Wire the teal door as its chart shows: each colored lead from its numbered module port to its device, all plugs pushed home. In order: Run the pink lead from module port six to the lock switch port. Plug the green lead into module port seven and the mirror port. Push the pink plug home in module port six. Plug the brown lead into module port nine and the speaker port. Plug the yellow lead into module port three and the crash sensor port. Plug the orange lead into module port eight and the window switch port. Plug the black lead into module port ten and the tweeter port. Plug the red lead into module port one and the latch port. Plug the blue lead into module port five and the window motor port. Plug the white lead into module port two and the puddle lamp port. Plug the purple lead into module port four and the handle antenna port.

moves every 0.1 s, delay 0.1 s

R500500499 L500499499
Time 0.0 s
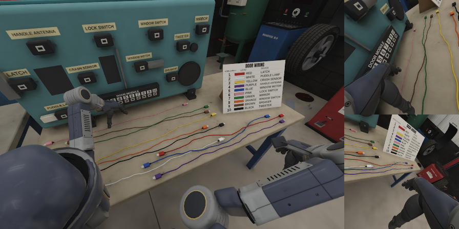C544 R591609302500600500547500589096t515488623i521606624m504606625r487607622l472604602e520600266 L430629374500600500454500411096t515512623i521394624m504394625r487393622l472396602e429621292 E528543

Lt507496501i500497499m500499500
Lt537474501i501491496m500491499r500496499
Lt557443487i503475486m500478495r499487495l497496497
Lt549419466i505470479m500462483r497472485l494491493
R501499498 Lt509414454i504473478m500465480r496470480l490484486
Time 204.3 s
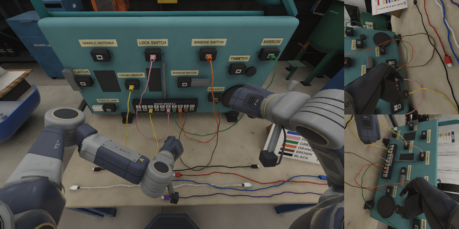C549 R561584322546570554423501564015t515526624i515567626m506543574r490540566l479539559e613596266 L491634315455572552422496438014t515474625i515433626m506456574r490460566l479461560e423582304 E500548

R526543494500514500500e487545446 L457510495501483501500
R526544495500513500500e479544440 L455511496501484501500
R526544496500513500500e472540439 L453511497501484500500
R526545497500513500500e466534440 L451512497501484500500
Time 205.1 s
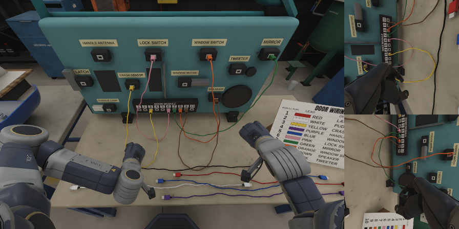C549 R585623320563570534453500588015t515526624i515567626m506543574r490540566l479539559e603614219 L449645312435571528459498409014t515474625i515433626m506456574r490460566l479461560e399582288 E500548

R525546495500508501500e537454488 L451516499501485500500
R523545495500507501500e525465494 L450517499500485500500
R521545494500505501500e517473498 L451518499500485500500
R521545493e512480499 L452520499501484500500
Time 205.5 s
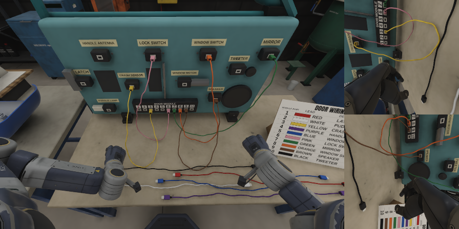C549 R595643318566571527463500593015t515526624i515567626m506543574r490540566l479539559e615598216 L427653311431571513480499402014t515474625i515433626m506456574r490460566l479461560e388578277 E500548

R519544492500501500500e508487500 L457521499501485500500
R516541491e505492501 L464521499501487500500e490509477
R511532492e502496501 L476517499501491500500e492516476
R507520493e501499501 L486512499500494500500
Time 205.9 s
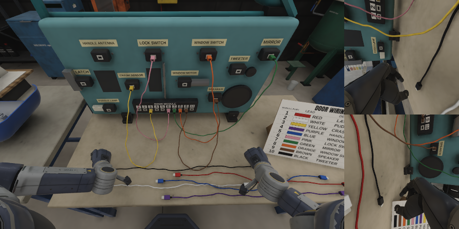C549 R602661315566570526464500593015t515526624i515567626m506543574r490540566l479539559e617594215 L411662310429571501499500400014t515474625i515433626m506456574r490460566l479461560e383582267 E500548

R503509496e501499500 L493506499
hold
hold
hold
R500499499
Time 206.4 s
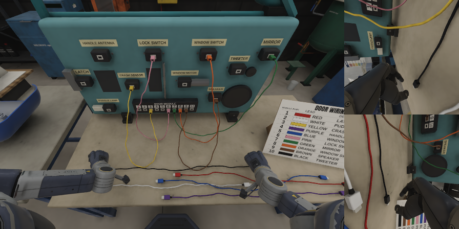C549 R603663314566571526464500593015t515526624i515567626m506543574r490540566l479539559e617594216 L410663310429571499502500400014t515474625i515433626m506456574r490460566l479461560e383583265 E500548

hold
R501499499 L500499500
hold
R501500500
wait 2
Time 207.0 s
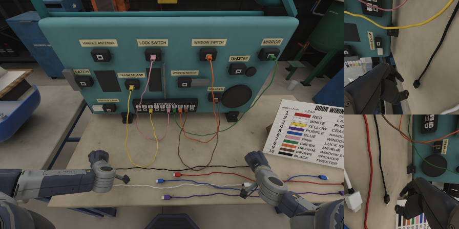C549 R603663314566571526464500593015t515526624i515567626m506543574r490540566l479539559e617594216 L410663311429571499501500400014t515474625i515433626m506456574r490460566l479461560e383582266 E500548

R499501499500503500500e500503505 L501501499
R499503500500507500500e499507510 L501503499
R500505501500512500500e498512517 L501506499501499500500
R500507502500516500500e496517522 L501509498
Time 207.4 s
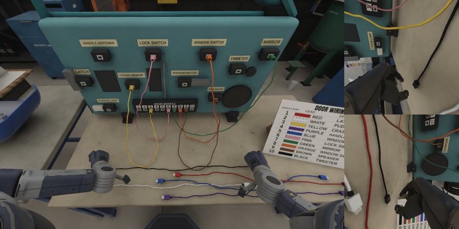C549 R603664314568571521470500596015t515526624i515567626m506543574r490540566l479539559e617597220 L410664311429571499502500400014t515474625i515433626m506456574r490460566l479461560e384584266 E500548

R499509501500518500500e495519525 L501510498500499500500
R499510501500517500500e494517526 L501510499
R499512501500512500500e496511523 L501513498500499500500
R499514500500507500500e495509515 L500514498
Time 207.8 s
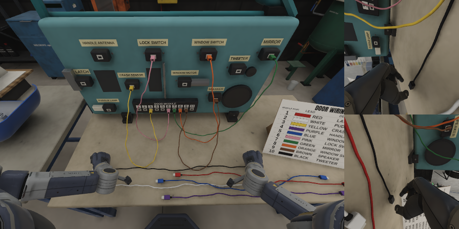C549 R603668314570571504495500600015t515526624i515567626m506543574r490540566l479539559e615603230 L411669310429571498503500400014t515474625i515433626m506456574r490460566l479461560e386588266 E500548

R500513499500504500500e495508507 L500512499
R500509499 L500509499
R500504499 L500505499
R500501499
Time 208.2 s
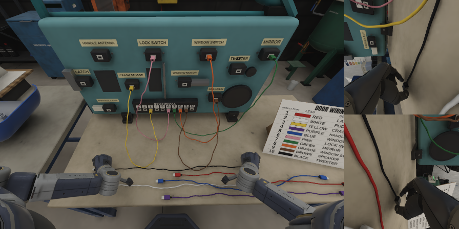C549 R603673314571571500500500600015t515526624i515567626m506543574r490540566l479539559e613606232 L410674310429571498504500400014t515474625i515433626m506456574r490460566l479461560e387590266 E500548

hold
Rt500505500i500494500 Lt500495500i500505500
Rt500506500i500493500 L500500499t500494500
R500500499t500506500i500493500 Lt500494500i500506500
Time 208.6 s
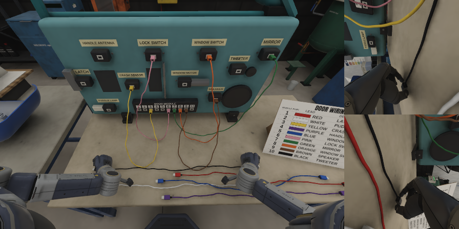C549 R603674314571571500500500600009t515530625i515563626m506543574r490540566l479539559e613606232 L410674310429571498504500400009t515470625i515436626m506456574r490460566l479461560e387590266 E500548

Rt500505500i501493500 Lt499495500i500506500
Rt500501500i500497499 Lt500497500i501506500
Rt501507498i501491497m500500499r500500499l500500499 Lt500494498i501506498l500500499
Rt502514495i503485494m500500497r500500497l500500497 Lt501487495i502512495m500500497r500500497l501500497
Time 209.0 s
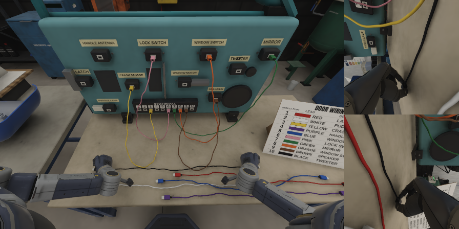C549 R603674314571571500500500600006t514531625i516560626m506543574r490540566l479539559e613606232 L410674310429571498504500400005t515468625i516440626m506456574r490460566l479461560e387590266 E500548

Rt502518493i503483493 Lt502482493i503517493
Rm500500497r500500497l501500497 L500500500m500500497r500500497l501499497
Rt502518494i502483493m500500497r500500497 Lm500500497r500500497l501500497
Ri503483494m500500497r500500497l501501498 Lm500500497l500500498
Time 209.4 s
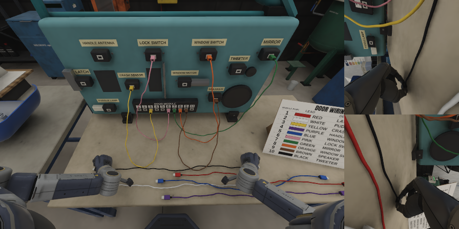C549 R603674314571571500500500600004t515532624i516559625m506544570r490540562l479540555e613606232 L410674310429571498504500400003t515466624i516440625m506456570r491460562l479461556e387590266 E500548

Rt502517495m500500497r500500497l500500498 L500500499m500500497r500500497l500500498
hold
Rt502518494m500500497r500501497l500500498 Lm500500497r499500497l500499498
hold
R500498499m500500497 L501498499
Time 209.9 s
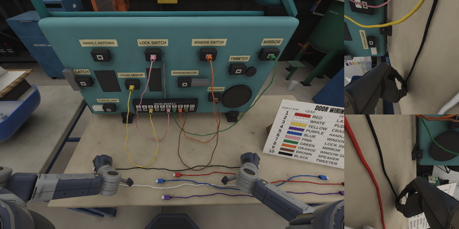C549 R603674314571571500500500600004t515532624i516559626m506544566r490541558l479540552e613606232 L410674310429571498504500400003t515466624i516440625m506456566r490460558l479460553e387590266 E500548

R498488497t503518494m500500497r499501498l500501499 L503488496m500500497r500499499l500499499
R496476494 L504476494
R494471492 L505471492
R495473492m500501499r500502499l500501499 L505473492t503483495m500499499r500499499l500499499
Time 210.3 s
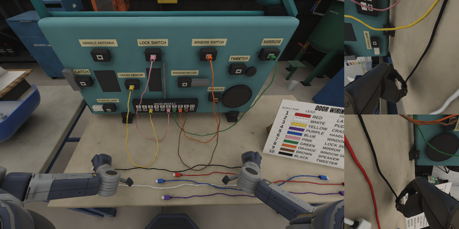C549 R601665312570571500500500600004t515532624i516559626m506544563r490542556l478541551e615603230 L412666308430571498504500400003t515466624i516440625m507456563r490459557l478459552e385587265 E500548

R497483495 L503483495
hold
Lr500498499
hold
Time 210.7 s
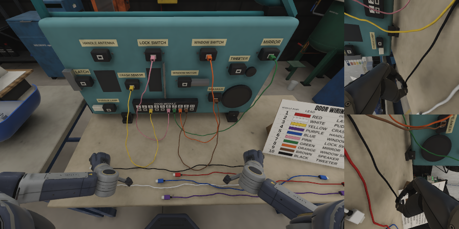C549 R601661311571571500500500600005t515532624i516559626m506545562r490543556l478542551e616602229 L413662307429571498504500400004t516466624i516440625m507455562r490458556l478458551e384585265 E500548

hold
hold
R501493491e508488500 L499493491
R502485482e515475499 L498484482
R504477475e519464499 L498475474
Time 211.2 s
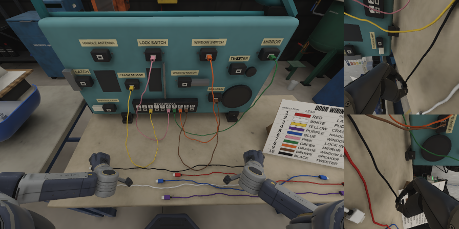C549 R601659309571571500499500600005t515532624i516559626m506545562r490543556l478542551e619596228 L413660304429571498504500400004t516466624i516440625m507455562r490457556l478458551e383583263 E500548

R505473475e520458502 L502468472e490491481
R505475494500499500500e516465514 L511465486e496500488
R503481516500497500500e509480520 L523466502500501500500
R502485528500494500500 L535471512500505500500
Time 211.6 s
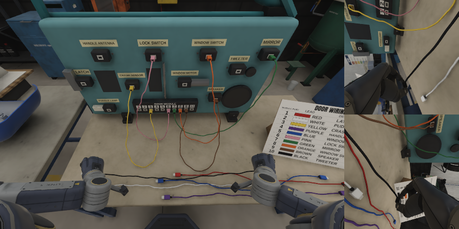C549 R603649304570571502498499600005t515532624i516559626m506545562r490543556l478542551e626582234 L416646298430571498503501400004t516466624i516440625m507455562r490457556l478458551e381582261 E500548

R501486528500490500500 L542477514500508501500
R501486522500487499500 L543483511500509501500
R500487516500486500500 L542488507500511500500e526526523
R498487513500484500500 L543490506500513500500e527547496
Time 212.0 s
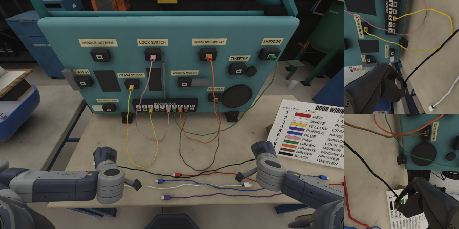C549 R603643315570571512482500598005t515532624i516559626m506545562r490543556l478542551e628574235 L434637302430571506491500400004t516466624i516440625m507455562r490457556l478458551e391592272 E500548

R498486512500483500500 L544491506500513500500e532557484
R498485512501482500500 L545493506500514500500e536546492
R498485512501481500500 L548494506501516500500e537533502
R498484511500481500500 L550495506501516500500e538530500
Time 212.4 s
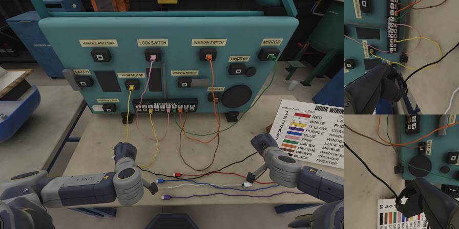C549 R602637322564570530458500591005t515532624i516559626m506545562r490543556l478542551e629560234 L454633306432571520471500404004t516466624i516440625m507455562r490457556l478458551e406613270 E500548

R498483510500481501500 L550497505501516500500e540531491
R497482509500481501500 L548498504501516500500e540530483
R497482508500481500500 L547498504501516499500e538526480
R496482508500481500500 L545498505501515499500e532516489
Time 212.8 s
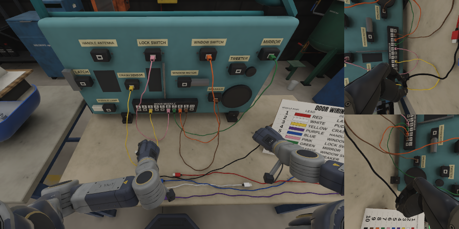C549 R601630327553571547434500575005t515532624i516559626m506545562r490543556l478542551e627547231 L475632309439571536450500414004t516466624i516440625m507455562r490457556l478458551e424626264 E500548

R496482508500481500500 L543499505501516500500
R495481508501481500500 L541500505501516500500
R495481508501481501500 L539500505500516499500
R495481508500481501500 L536500505500516499500
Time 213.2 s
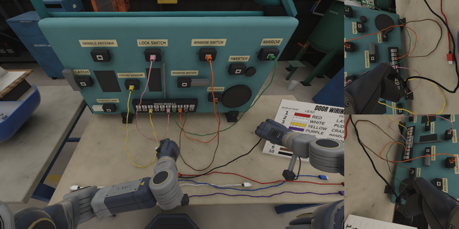C549 R598622331538570560415500553005t515533624i516559626m506545562r490543556l478542551e626540229 L494632312448570549431499427004t516466624i516440625m507455562r490457556l478458551e433627267 E500548

R495481507500481500500e500500498 L534500505500516499500
R494481507500481500500 L531500505501516499500
R494481506500481500500 L528501505501516499500
R493480507500482500500 L525501506500516499500
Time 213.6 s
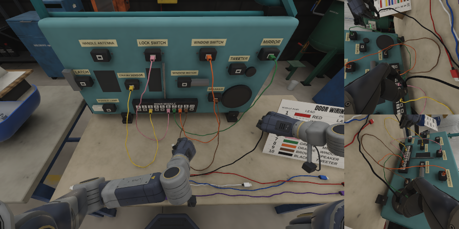C549 R596614335519571568404500527005t515533624i516559626m506545562r490543556l478542551e626540229 L509632315461570560416500446004t516466624i516440625m507455562r490457556l478458551e436625273 E500548

R493480508500483500500 L523501507500516499500e495491514
R492479510500486500500e502503513 L521502508500517499500
R491479511500489500500e502504513 L519503510500518499500
R490479511500492500500e501503513 L516503511500519499500
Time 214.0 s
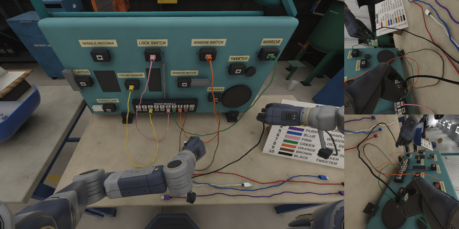C549 R592606339503571571400500504005t515533624i516559626m506545562r490543556l478542551e626540234 L520634319477570567405500468004t516466624i516440625m507455562r490457556l478458551e433621278 E500548

R489479512e501503511 L513503513500519500500
R487477516500498500500e501502514 L511504520500516500500
R485474521e500501520 L510506529500512499500
R484473527e499502526 L508508539499508499500
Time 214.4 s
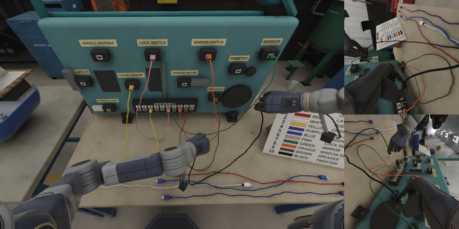C549 R587596346498571571400500497005t515533624i516559626m506545562r490543556l478542551e626541241 L528635327494570571400499493004t516466624i516440625m507455562r490457556l478458551e429614285 E500548

R483475530e499506529 L505509547t503483494
R484479531501501500500e498509531 L502508551500501499500
R486484530e496508531 L500509552
R488488528e495510530 L499510552
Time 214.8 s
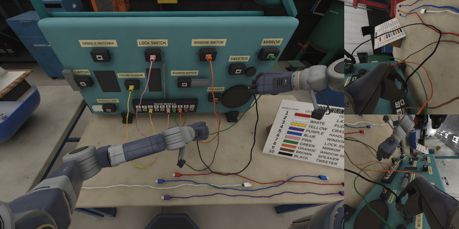C549 R581587359499571571400500498005t515533624i516559626m506545562r490543556l478542551e625544254 L530640347498571571400500498004t517466624i516440625m507455562r490457556l478458551e430606293 E500548

R489491527e493508531 L498509551
R491493522 L498507545
R493495516 L498505535
R495496509 L498503521
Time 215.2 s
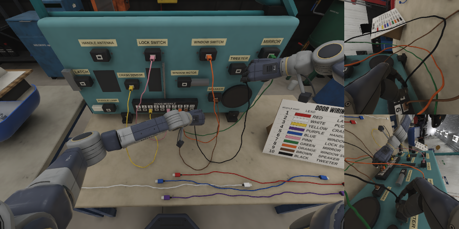C549 R577583370499571571400500498005t515533624i516559626m506545562r490543556l478542551e622545264 L530643368498571570400500498004t517466624i516440625m507455562r490457556l478458551e435598299 E500548

Rt504518494 L498501508
R499498499
hold
hold
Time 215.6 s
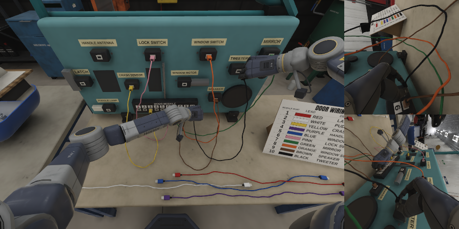C549 R576583372499570571400500498005t516532624i516559626m506545562r490543556l478542551e622545265 L530644372499571571400500498004t517466624i516440625m507455562r490457556l478458551e436597300 E500548

hold
hold
R498500499 L498499499
hold
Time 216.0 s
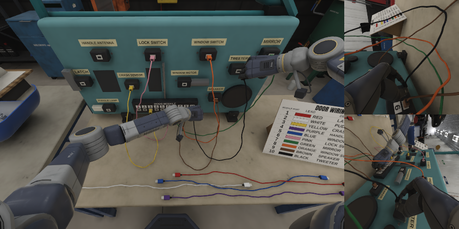C549 R576583372499570571400500498005t517532624i516559626m506545562r490543556l478542551e622545265 L530644372499571571400500498004t517466624i516440625m507455562r490457556l478458551e436597300 E500548

Rt501518494
hold
hold
hold
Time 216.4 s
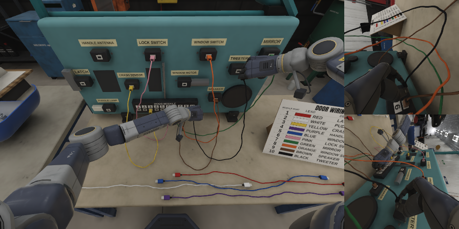C549 R576583373499570571400500498005t516533624i516559626m506545562r490543556l478542551e622545265 L529644372499571571400500498004t517466624i516440625m507455562r490457556l478458551e436597300 E500548

hold
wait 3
R498497503498496499500 L499500502500502503500
R498496507496492498500e491505523 L499500506500504505500
R498498509497494498500e492508521 L499499509
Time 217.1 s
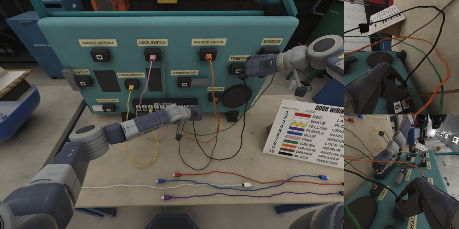C549 R576582374496572569400501492005t516533624i516559626m506545562r490543556l478542551e620546269 L529644374498571571400496501004t517466624i516440625m507455562r490457556l478458551e437594302 E500548

R499500509e494507515 L499499509500501501500
R499499508e495505511 L499499507
R499498507 L499499507
R498499506 L499499507
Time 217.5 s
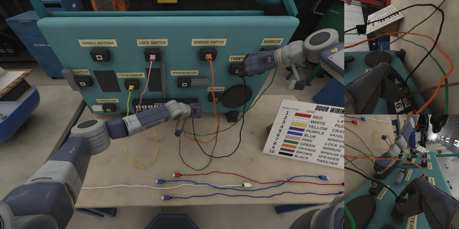C549 R576582378495573568400502491005t516533624i516559626m506545562r490543556l478542551e618548274 L529645378498571571400495502004t517466624i516440625m507455562r490457556l478458551e439592304 E500548

R499500506 L499499506
R499500504 L499499504t500484494
L498500503
hold
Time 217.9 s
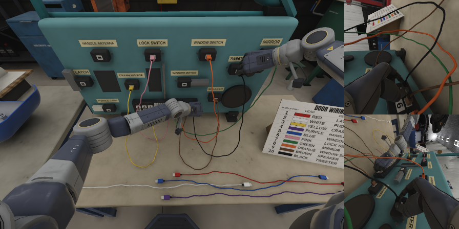C549 R576583380495573568400502490005t517533624i516559626m506545562r490543556l478542551e617548276 L529645380498571571400495502004t519466624i516440625m507455562r490457556l478458551e440591305 E500548

Rt500517494
hold
hold
hold
R499500503501499500500t500520493i503479491 L496500503499503501500t498481493i503521491
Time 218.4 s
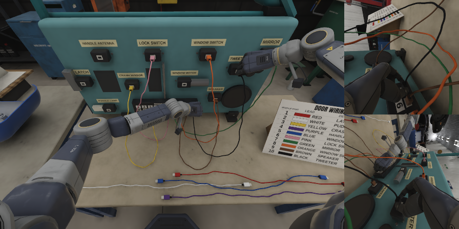C549 R576583380495573568400502491005t517533624i516559626m506545562r490543556l478542551e617548276 L529645380498571571400495502004t518466624i516440625m507455562r490457556l478458551e440591305 E500548

R499500504501498500500t501529488i505471486m500500501 L495499504499506502500t500472488i505529486e500489505
R499501506t501530487i506470485 L495499506t500471488e501491504
R499501507 L495500508i506529486
R499501508i506470485 L495500509500500500500
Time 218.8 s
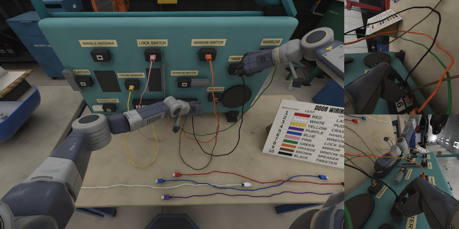C549 R576583381494573568401502489004t517533624i516559626m506545563r490543556l478542551e616549278 L529645380501572570401494508003t518466624i516440625m507455562r490457556l478458551e440588306 E500548

R499501510 L495500511
R499501511
R500502510 L495501511
R500503510501501498500 L495501511501499502500t498472487i506530485
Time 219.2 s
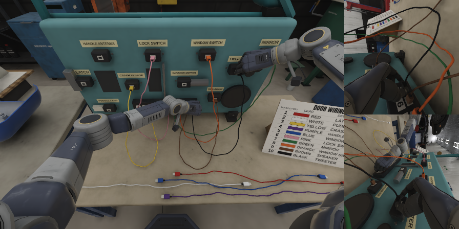C549 R576583383493573568401502488003t517534624i516559626m506545563r490543556l478542551e615550281 L529645382501572569401494509003t519465624i516440625m507455562r490457556l478458551e441588308 E500548

hold
hold
R500501506501500501500 L495501507501499499500
L495501507501499498500
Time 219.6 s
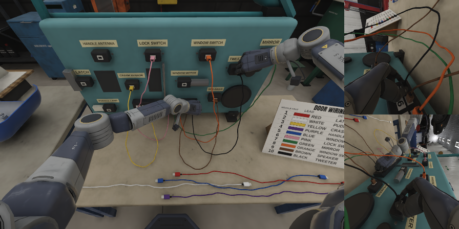C549 R576583384494573568401503488003t518534624i516559626m506545563r490543556l478542551e615549281 L529645383500572570401492508003t518465624i516440625m507455562r490457556l478458551e442588307 E500548

R499500507 L496500507
hold
hold
hold
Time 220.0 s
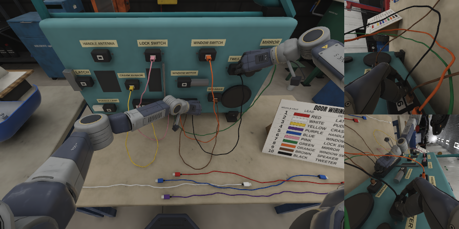C549 R576583384494573568401502488003t518534624i516559626m506545563r490543556l478542551e615549281 L529645383501572570401494508003t518465624i516440625m507455562r490457556l478458551e441589307 E500548

Lt497472488
hold
L496500506
L497499501500500500500
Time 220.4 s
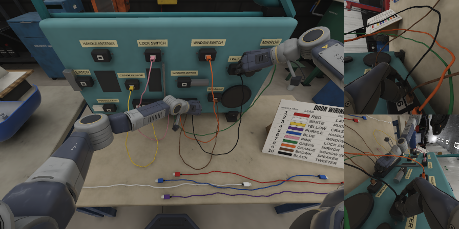C549 R576583384494573568401503488003t518534624i516559626m506545563r490543556l478542551e615549281 L529645383501572570401494508003t518465624i516440625m507455562r490457556l478458551e441589307 E500548

L497499499
L497499501
R499500506501501500500 L497499503
L497499505
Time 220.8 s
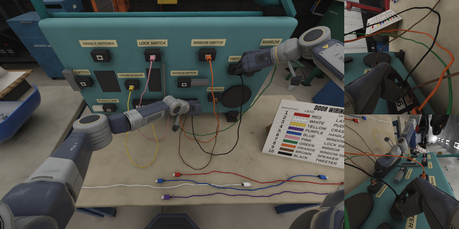C549 R576583383493573568401502488003t518534624i516559626m506545563r490543556l478542551e615549280 L529645382501572569401494508003t517465624i516440625m507455562r490457556l478458551e441589307 E500548

L497499507501500501500
L497499507501500503500
L496499508501499504500
L496500508501499504500
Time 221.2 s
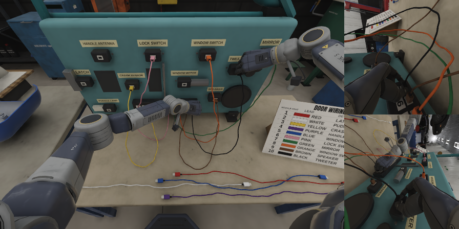C549 R576583384494573568401502488003t518534624i516559626m506545563r490543556l478542551e615549281 L529645382500572569401491509003t517465624i516440625m507455562r490457556l478458551e442588308 E500548

hold
L494500507500500497500
L493499507500500494500
L494499507501499493500t497473488i506531484
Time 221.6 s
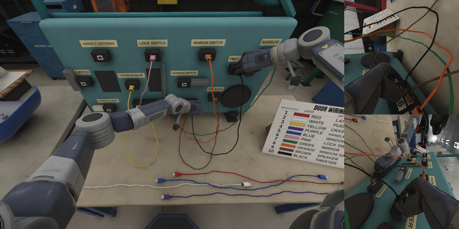C549 R576583384494573568401502488003t518534624i516559626m506545563r490543556l478542551e615549281 L529645382501572569401492509003t517465624i516440625m507455562r490457556l478458551e441589307 E500548

L495499507501499495500
L497499507501499500500e502496502
L497500507501499504500e505491505
hold
